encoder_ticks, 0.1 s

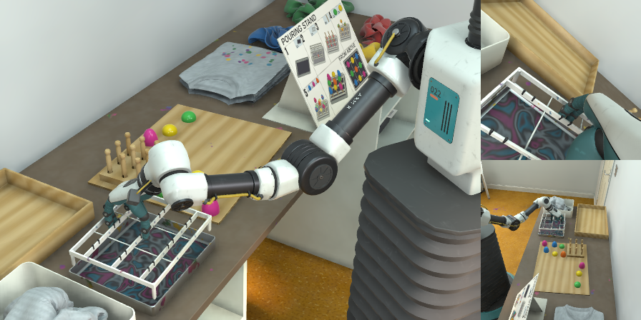R joints 46 -5 60 -33 -81 53, 645 -269 88, 0 0 -100, 61 -79 0, 66, tips 15 6 125, 23 87 126, 6 87 125, -10 42 56, -22 41 51. Torso joints 340. Base. Camera 921 855 1025, -36 -75 -56, -90 43 0
2572,1996,2734,1672,1121,2651,66,15,6,125,23,87,126,6,87,125,-10,42,56,-22,41,51,340,0,0,2048

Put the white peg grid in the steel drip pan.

2571,1998,2734,1679,1119,2658,51,17,37,120,23,73,125,5,72,123,-10,42,56,-21,41,52,340,0,0,2048
